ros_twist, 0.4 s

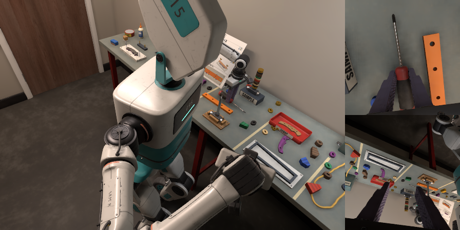R 384 -90 320, 0 71 -71, -100 0 0, 56. L 186 538 21, -4 2 -100, -37 -93 0, 27. Base. Camera 367 -556 889, -32 64 -70, 87 49 5

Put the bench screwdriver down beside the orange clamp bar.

right_twist: {linear: {x: 0.000, y: 0.000, z: 0.000}, angular: {x: 0.00, y: 0.00, z: 0.00}}
right_gripper: {position: 0.056}
left_twist: {linear: {x: -0.001, y: 0.001, z: -0.011}, angular: {x: 0.00, y: 0.00, z: 0.00}}
left_gripper: {position: 0.044}
cmd_vel: {linear: {x: 0.000, y: 0.000}, angular: {z: 0.000}}
